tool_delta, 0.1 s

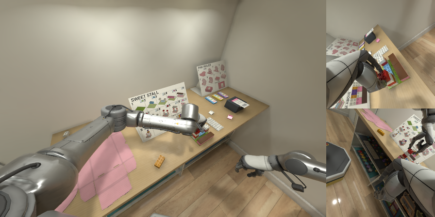R 420 634 230, 1 100 0, -89 1 45, 22, tips 14 24 134, 17 77 136, 7 47 80, -11 43 71. L 211 552 452, -5 100 8, -81 1 -59, 13, tips 15 -30 134, 19 -71 136, 7 -48 68, -11 -46 60. Base. Head 9 40. Camera 642, 0 64 77, 100 0 0

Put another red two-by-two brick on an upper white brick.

R500500500500500500499t500500500i500500500m500500500r500500500 L499502501500500500487t513471490i502528489m500500500r500501501 B500500500
